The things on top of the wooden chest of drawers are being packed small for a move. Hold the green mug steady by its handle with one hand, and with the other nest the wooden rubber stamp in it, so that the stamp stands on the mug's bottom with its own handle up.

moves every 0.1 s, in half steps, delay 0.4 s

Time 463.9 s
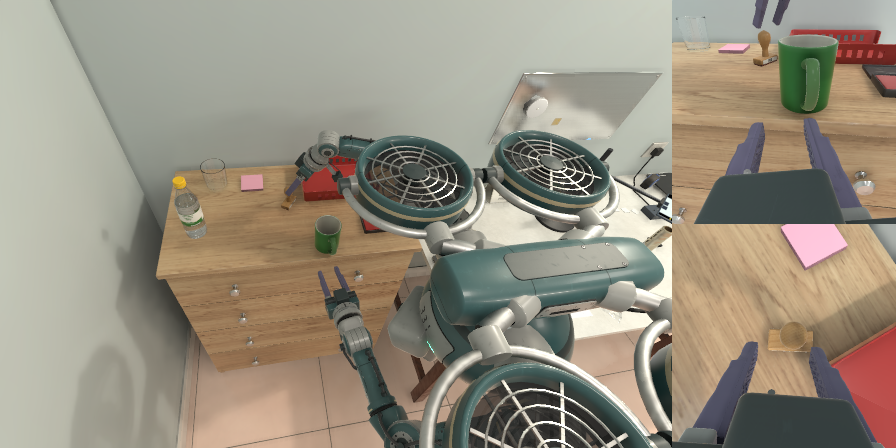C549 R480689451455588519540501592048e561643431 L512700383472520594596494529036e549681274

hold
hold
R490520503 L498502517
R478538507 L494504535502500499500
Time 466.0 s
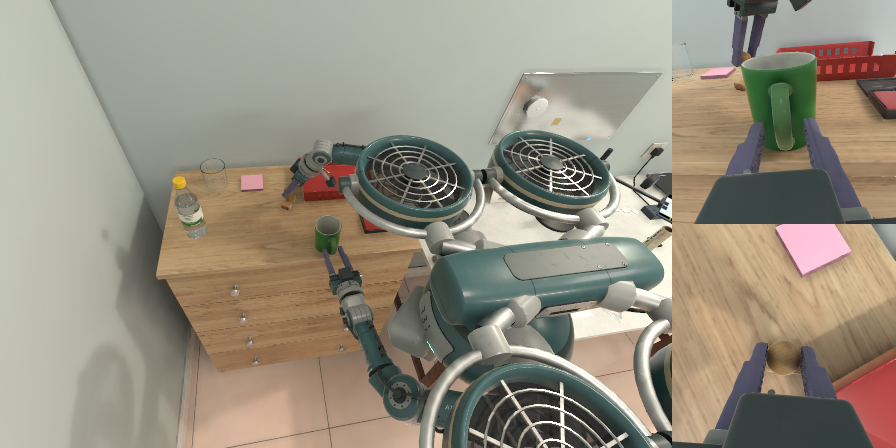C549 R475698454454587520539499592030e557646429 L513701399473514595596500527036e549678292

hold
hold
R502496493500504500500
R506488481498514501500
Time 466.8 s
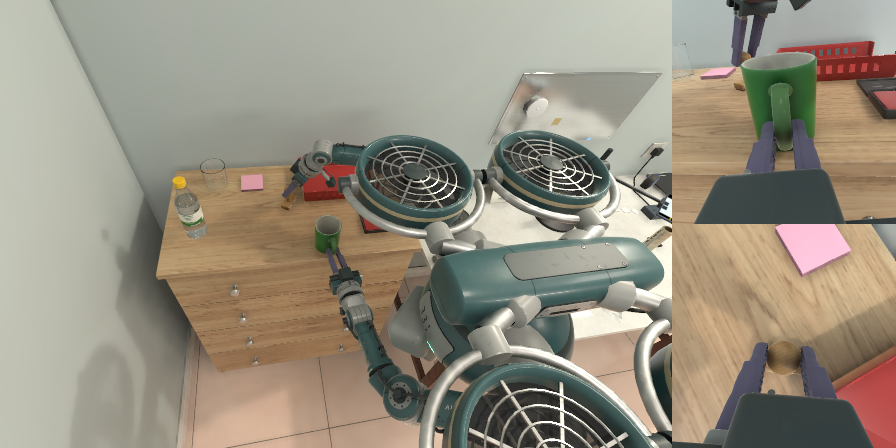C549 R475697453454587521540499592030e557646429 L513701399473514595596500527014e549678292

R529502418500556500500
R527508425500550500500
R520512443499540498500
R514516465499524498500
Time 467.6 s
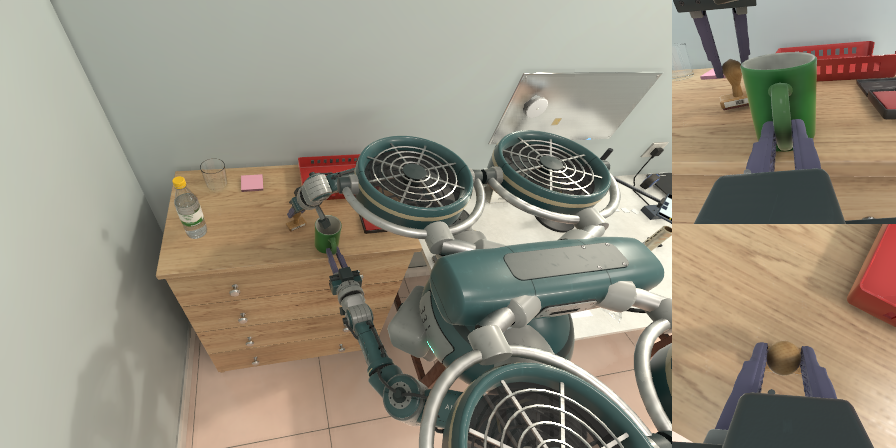C549 R484696428474587543585500553030e551648427 L513701399473513595596500527014e549678292

hold
R500500500500500500514
hold
hold
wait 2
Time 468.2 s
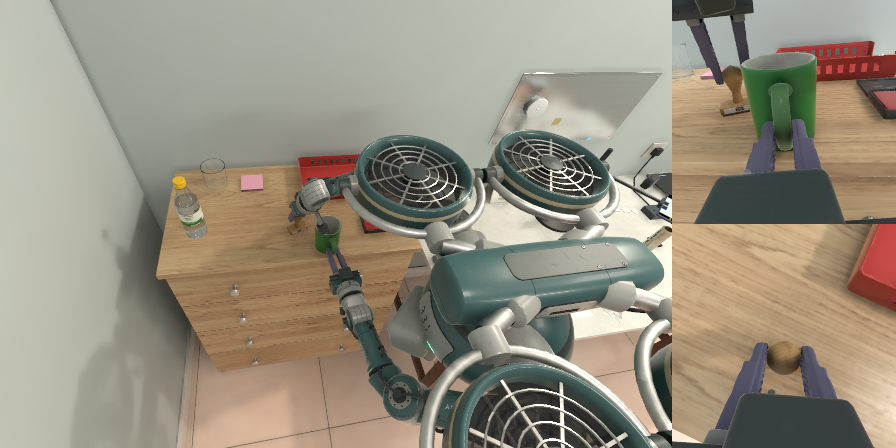C549 R485698427475587543586500550030e549649426 L513701399473514595596500527014e549678292

hold
R500500500497502500500
R500502500485512496500
R500502497470524493500
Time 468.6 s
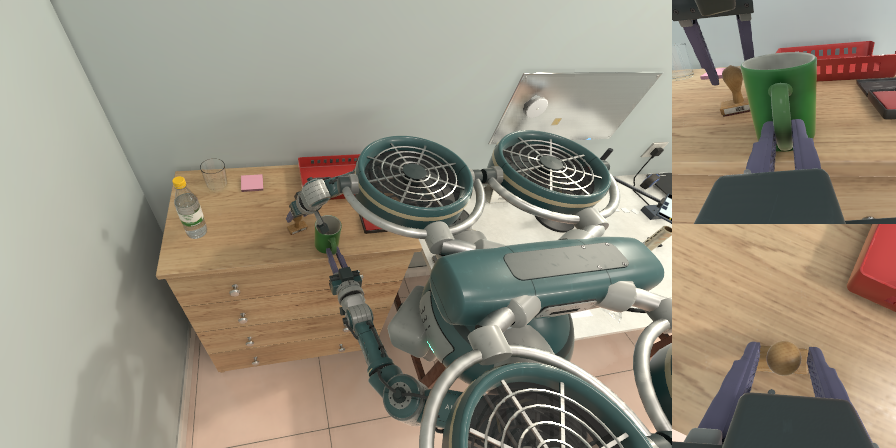C549 R485698427475587543586500550044e549649426 L513701399473514595596500527014e549678292

R502502496460530490500
R502500496458530491500
R500500497460530490500
R500500497460532490500
R502500496460532490500
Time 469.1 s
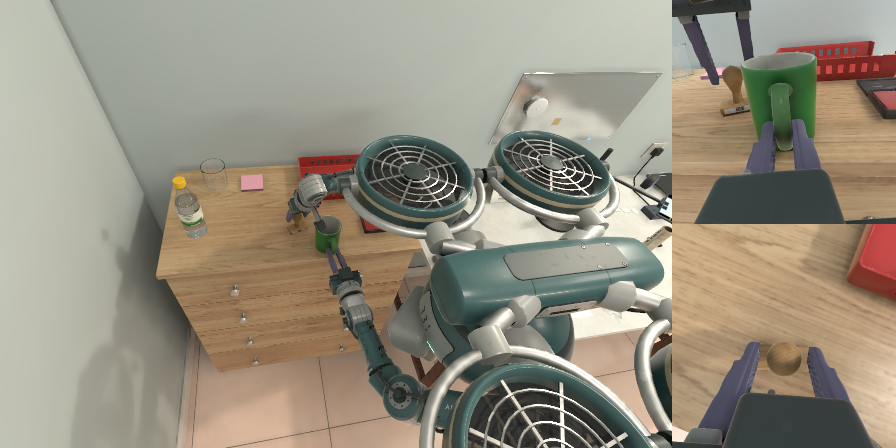C549 R485698427480591536590502543044e548649425 L513701399473513595596500527014e549678292

R502500496460530490500
R502500499460530490500
R499500498463528490500
R502500499475520494500
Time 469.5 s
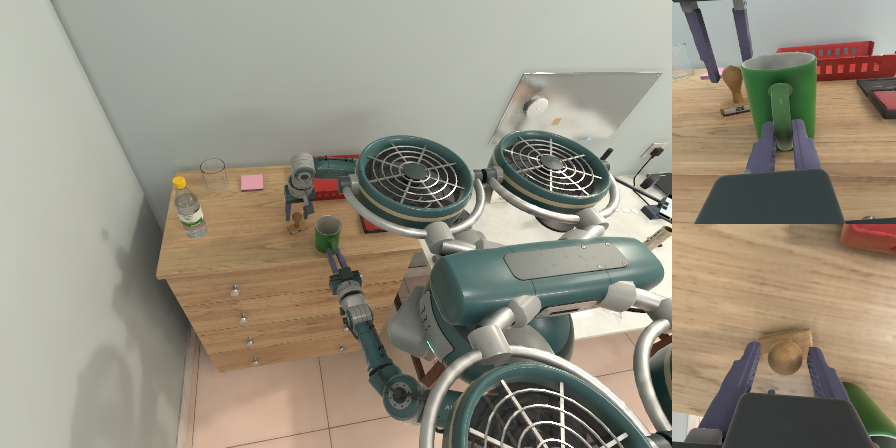C549 R485698426492599512597505522044e544649422 L513701399473513595596500527014e549678292

hold
hold
hold
hold
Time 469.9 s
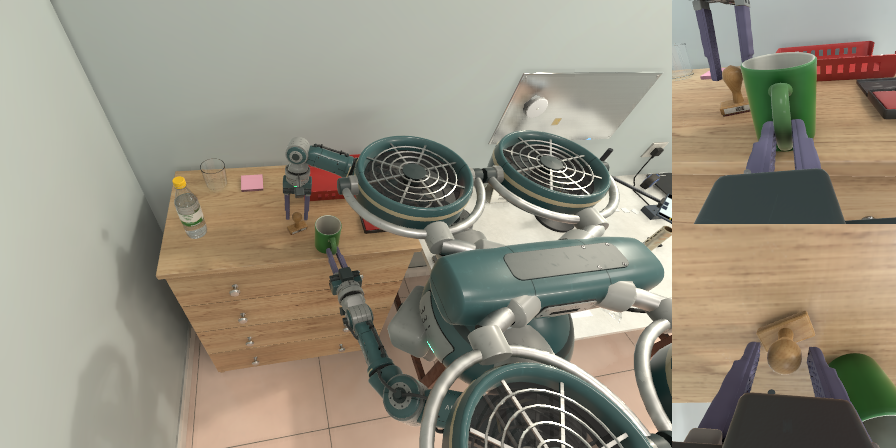C549 R485698425499599486600501501044e538648418 L513701399473514595596500527014e549678292

hold
R500500500500500500460
R500500500500500500460
R500500500500500500460
R500500500500500500461
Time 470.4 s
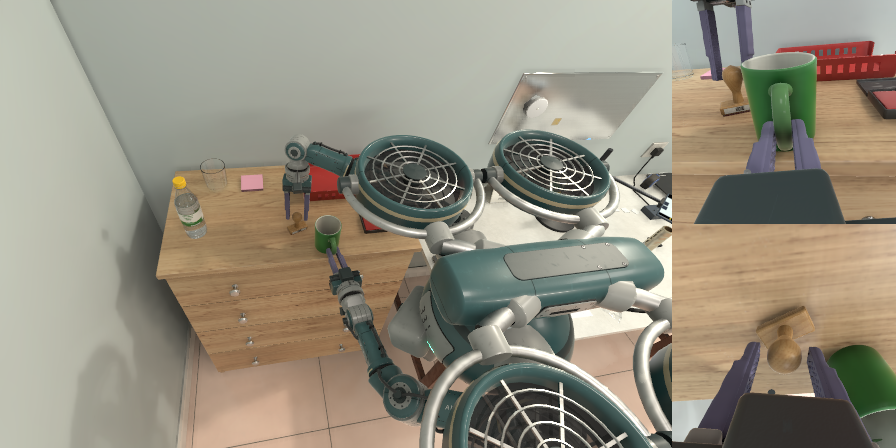C549 R485698425499598481600500497044e537648417 L513701399473514595596500527014e549678292

hold
hold
R500492500500508500500
R501478502500520500500
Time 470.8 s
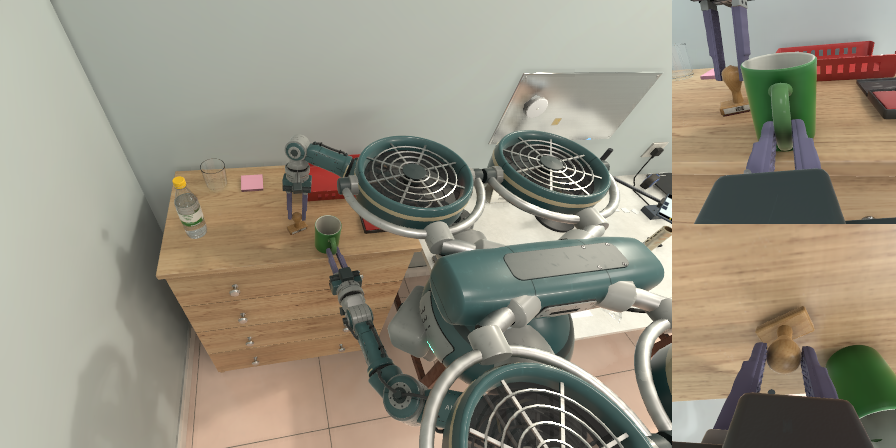C549 R486698425499598481600500497030e537648417 L513701399473514595596500527014e549678292

R501460502500534500500
R502446503500546500500
R504436502500554500500e520478520
R507430502500560500500
R518426497500558500500
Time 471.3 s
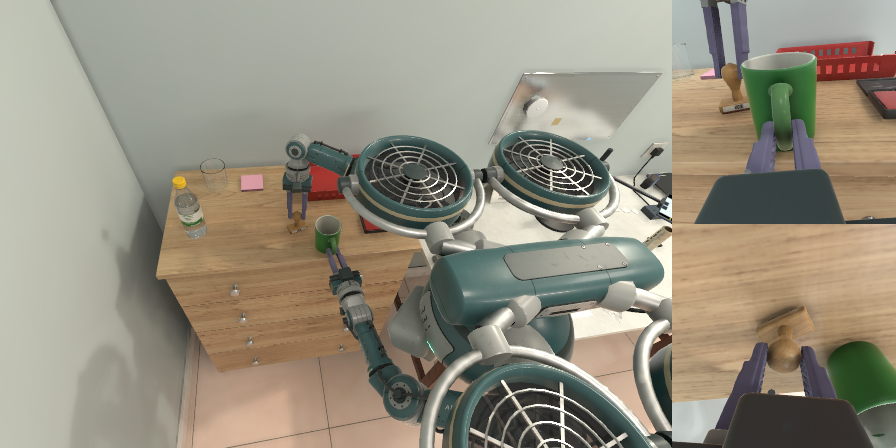C549 R486696425498598481600500492030e538647417 L513701399473514595596500527014e549678292

R528418491498554501500
R544428479498536501500
R560456463497508500500
R573484451499484498500
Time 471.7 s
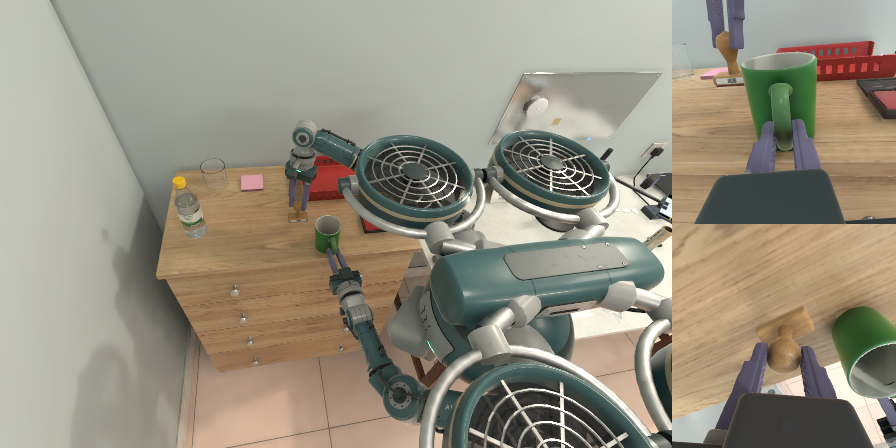C549 R486685426492598484591501458030e542644421 L513701399473514595596500527014e549678292

R578498447498474497500
R570504450498474497500
R554508459498478497500
R535508474498484497500
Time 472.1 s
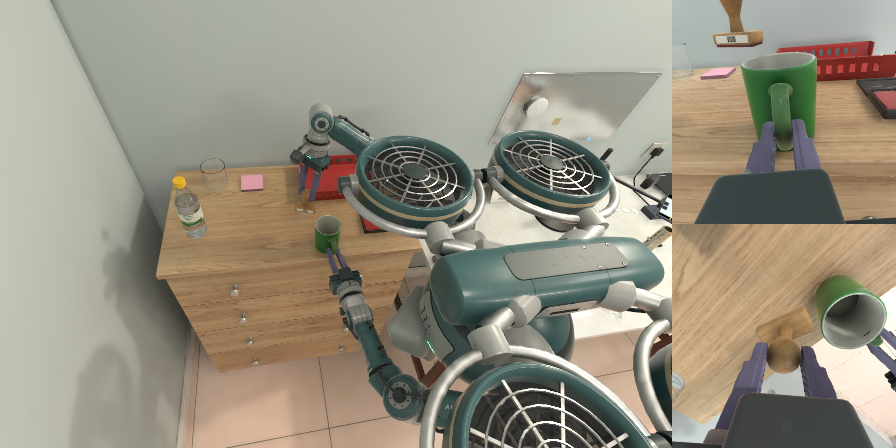C549 R494671422487598486578502437030e549642426 L513701399473514595596500527014e549678292

hold
R505502496
hold
hold
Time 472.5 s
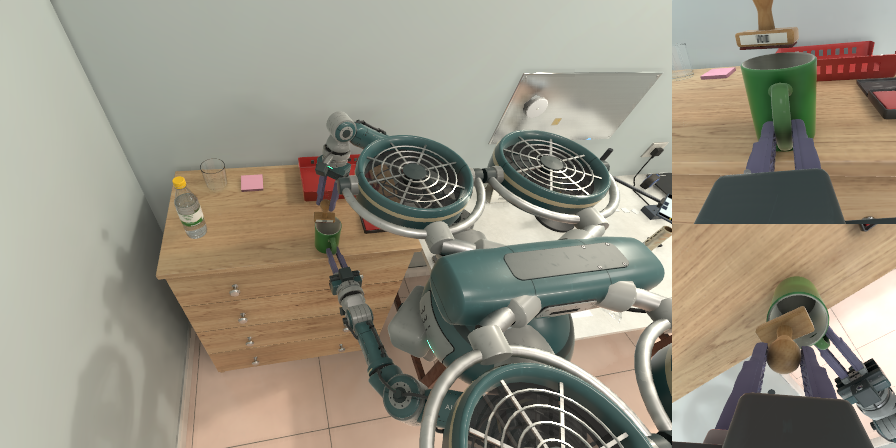C549 R508671413490598485587501450030e561641431 L513701399473513595596500527014e549678292

R497504500
R497510500
R497512500
R500510500
R500510500
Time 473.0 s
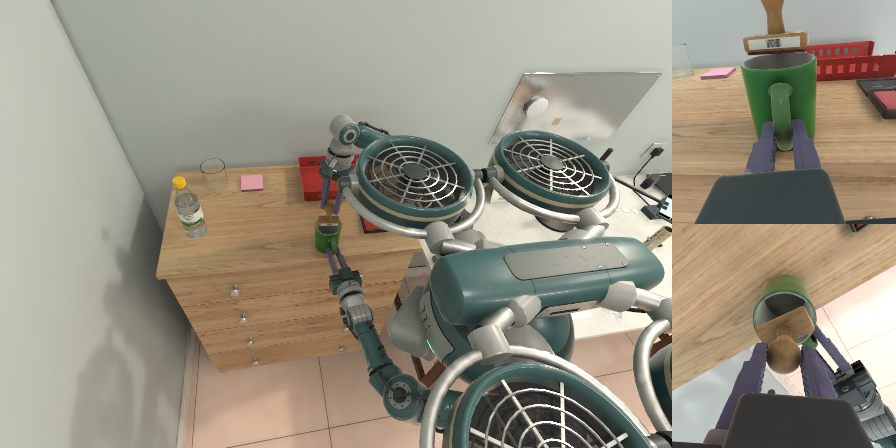C549 R510672411492598483588500453030e562640431 L513701399473514595596500527014e549678292

R500514500
R500520500
R500526500
R500532500
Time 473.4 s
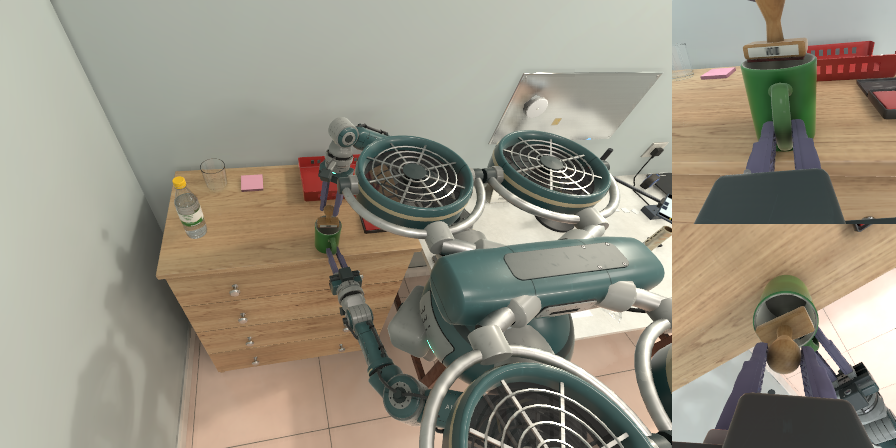C549 R509674411492598483588500453030e563640431 L513701399473514595596500527014e549678292

R500538500500500503500
R500542500
R500544500
R499542498
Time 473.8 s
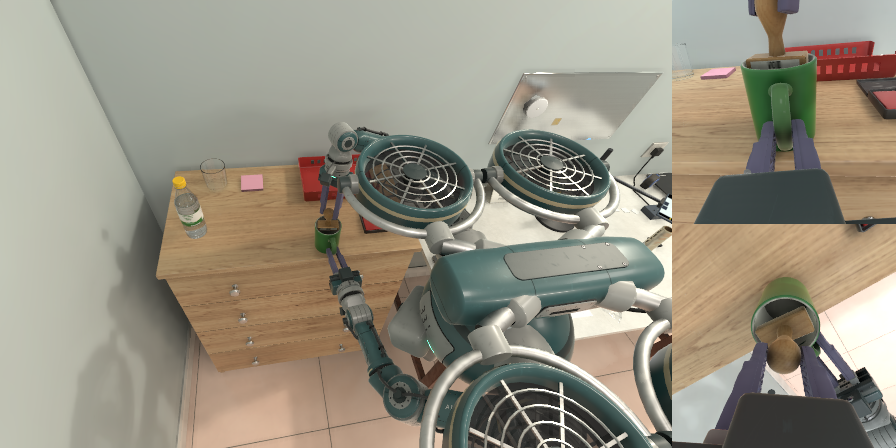C549 R509678411492598484588500453030e564640432 L513701399473513595596500527014e549678292

R498538501500500500500
R498532501
R498530501
R499526498
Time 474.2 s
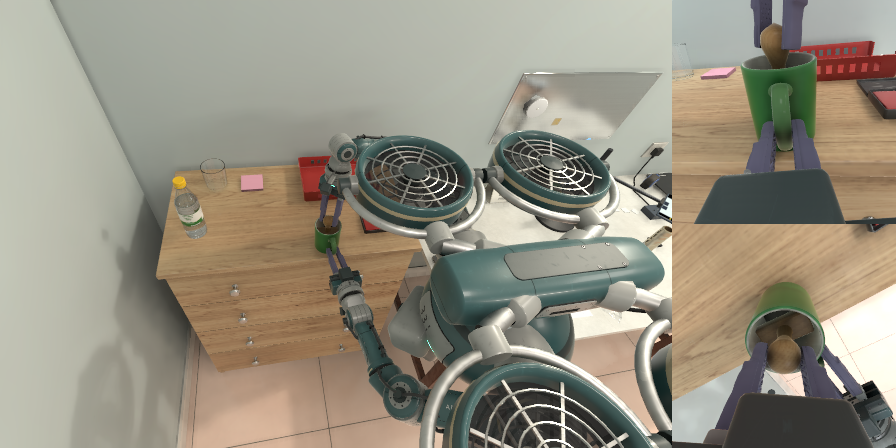C549 R509686411491598483588500453030e568639432 L513701399473514595596500528014e549678292

R499524498
R498522501
R498520501
R498520501
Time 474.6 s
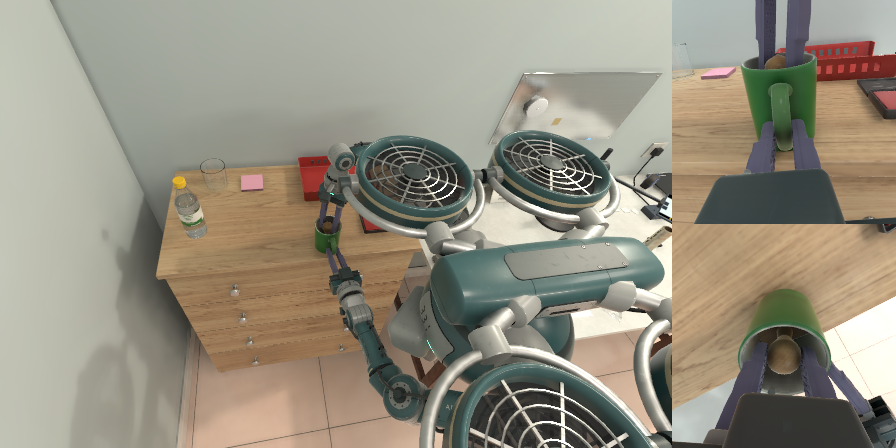C549 R509693411491598483588500453030e569639432 L513701399473513595596500528014e549678292

R500518500
R500518500
hold
R498510501
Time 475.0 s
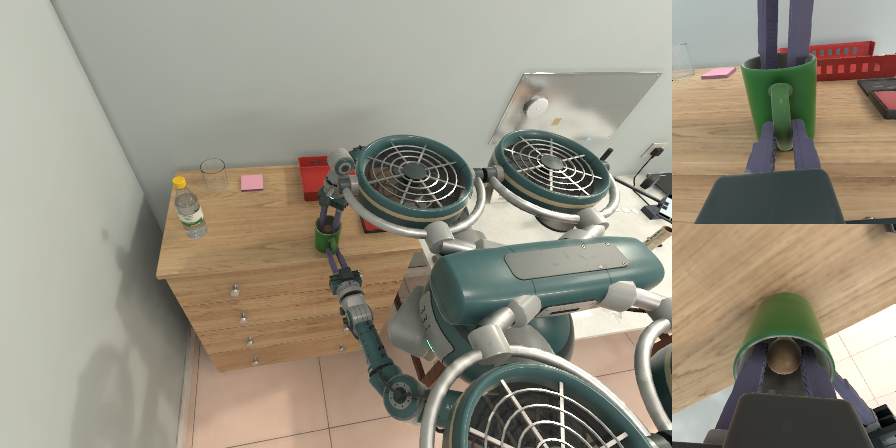C549 R509696411491598483588500453030e569639432 L513701399473514595596500528014e550678292

R500504500
hold
hold
R498504501502500499510
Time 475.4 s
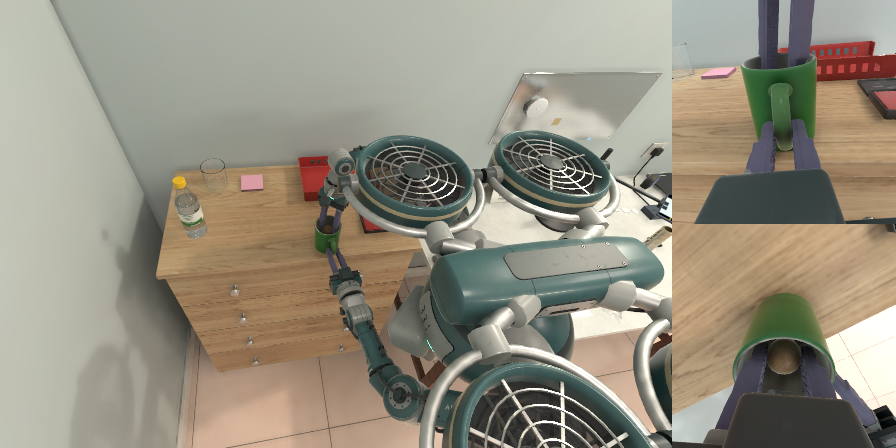C549 R509696411491598483588500453030e569639433 L513701399473514595596500528014e550678292

R498504501502500499508
hold
hold
hold
R502502499
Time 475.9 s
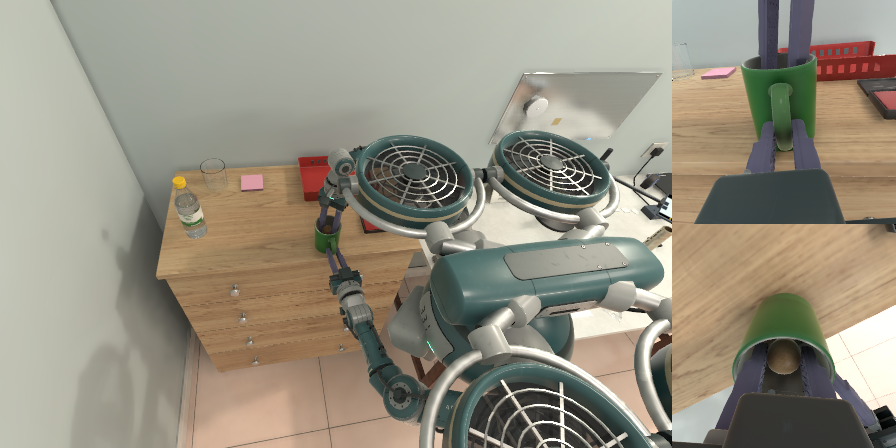C549 R509696411491598483588500453030e569639432 L513701399473514595596500528014e550678292

R502498499
R502480499
R500458500
R498436501
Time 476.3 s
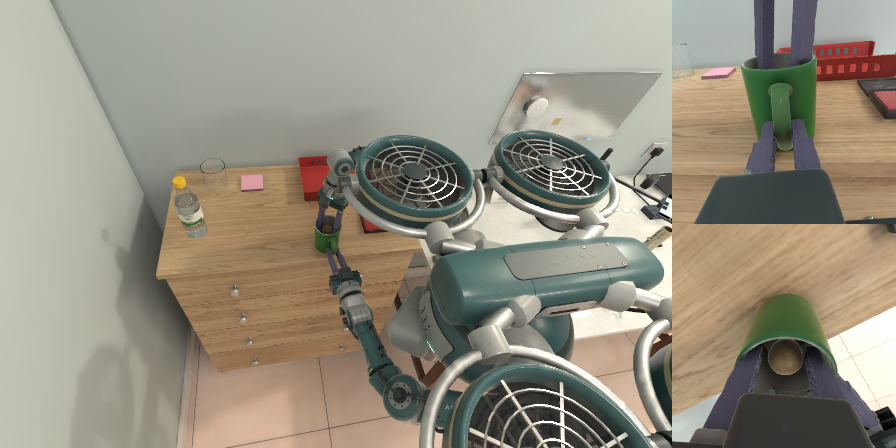C549 R509697411491598484588500453040e569639432 L513701399473514595596500528014e550678292

R498428504
R495424524
R492426543
R491438549
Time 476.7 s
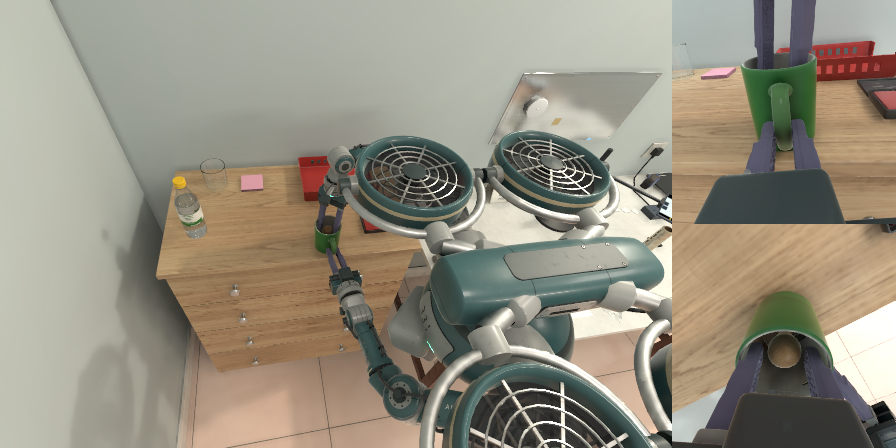C549 R509693411491598484588500453038e569639432 L513701399473514595596500528014e549678292

R492456539
R495478524
hold
hold
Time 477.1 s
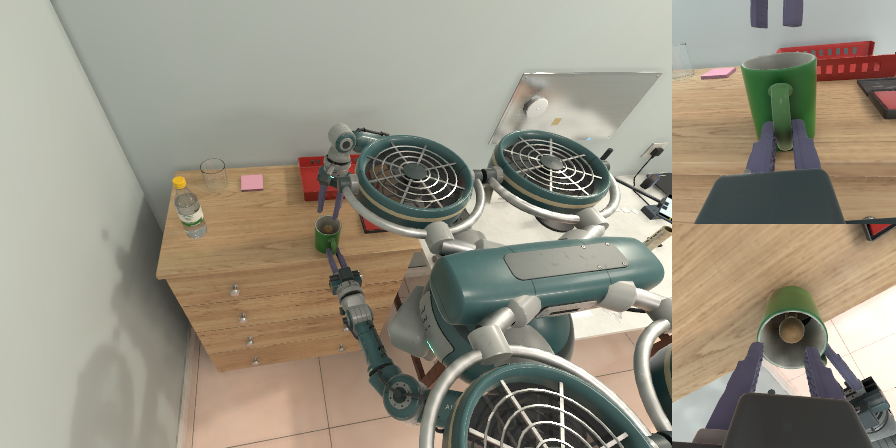C549 R508678415491598483588500453038e565640432 L513701399473514595596500528014e549678292

hold
hold
L500500500500500500522
L503500498
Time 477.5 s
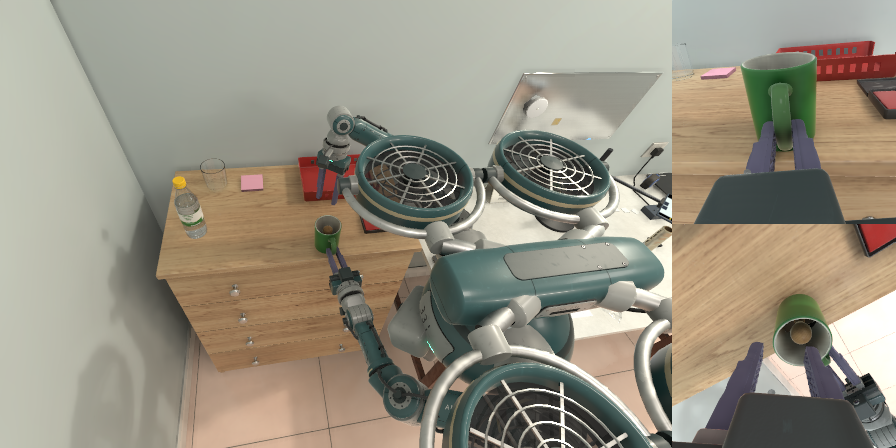C549 R507672421491598483588500453038e561641431 L513701399473514595596500528014e549678292

L507498482
L511494464
L509492441
L503490428
L493490420
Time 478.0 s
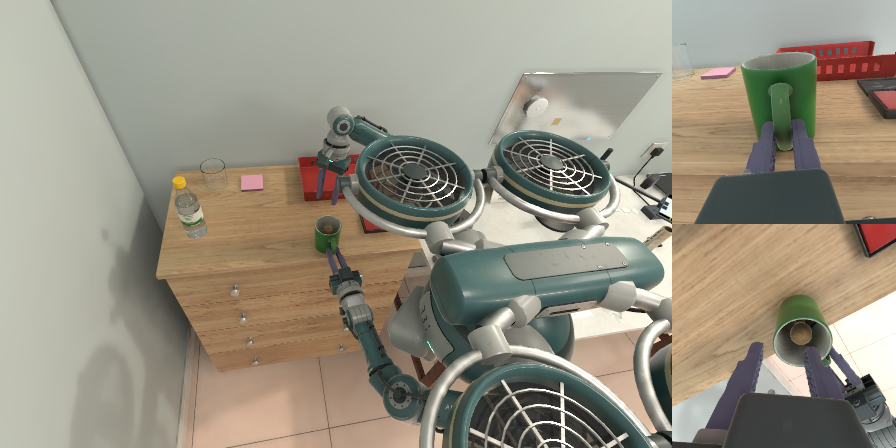C549 R507672421491598484588500453038e561641431 L513701399473514595596500528014e550678292

L484490422
L482492436
L484492452
L492496476
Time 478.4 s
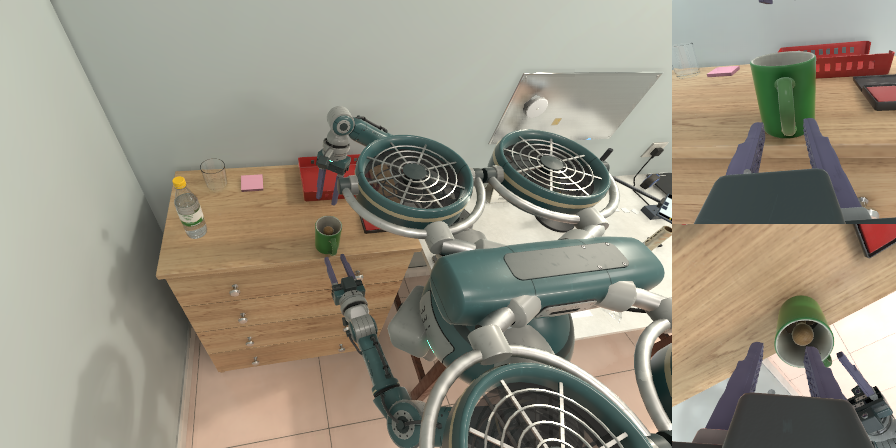C549 R507672421491598484588500453038e561641431 L515699389472514595596500528036e552684281

hold
hold
L500500500
hold
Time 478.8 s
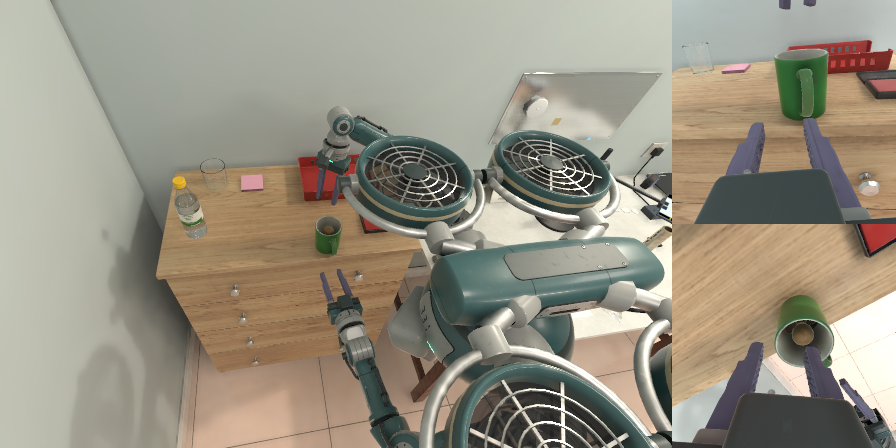C549 R507672421491598483588500453038e561641431 L512697376473514595596500528036e548680268

hold
hold
hold
hold
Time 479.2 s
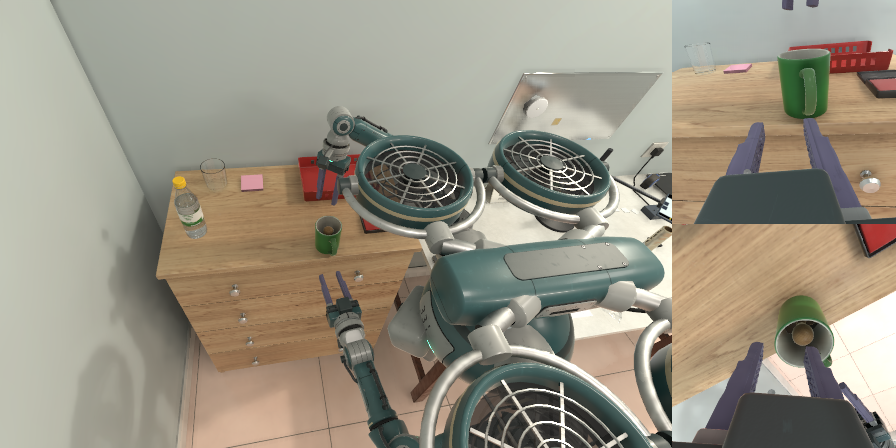C549 R507672421491598484588500453038e561641431 L511697375473514595596500528036e548679267

hold
hold
hold
hold
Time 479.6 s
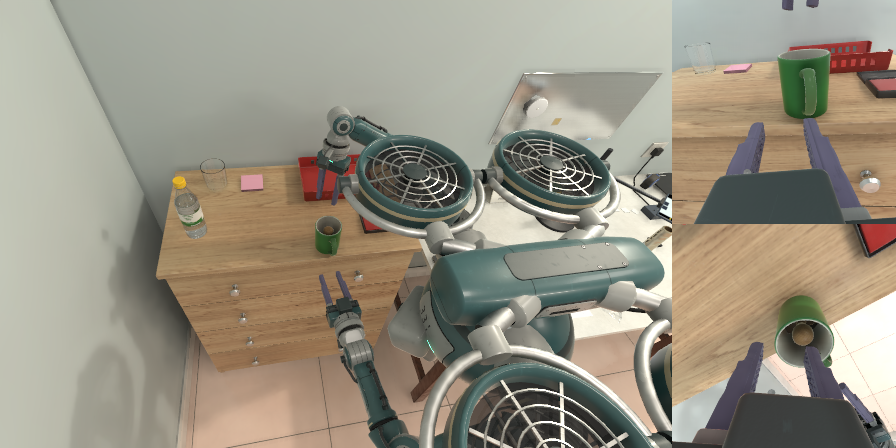C549 R507672421491598484588500453038e561641431 L511697375473514595596500528036e548679267

hold
hold
hold
hold
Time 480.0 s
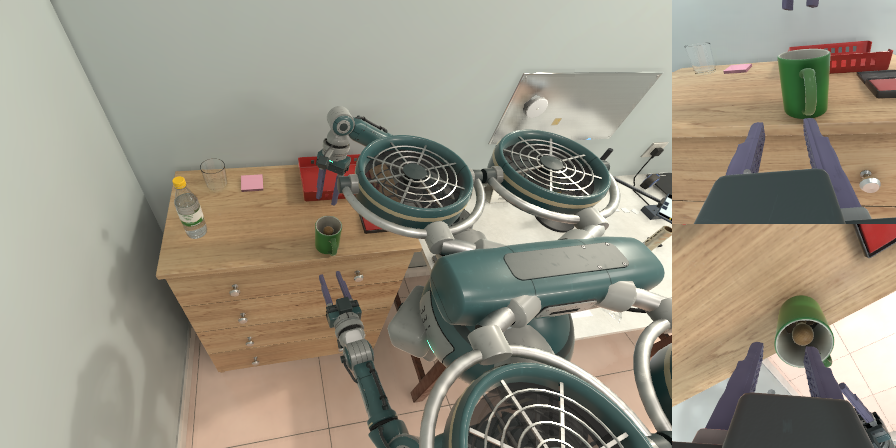C549 R507672421491598484588500453038e561641431 L511697375473514595596500528036e548679267

done
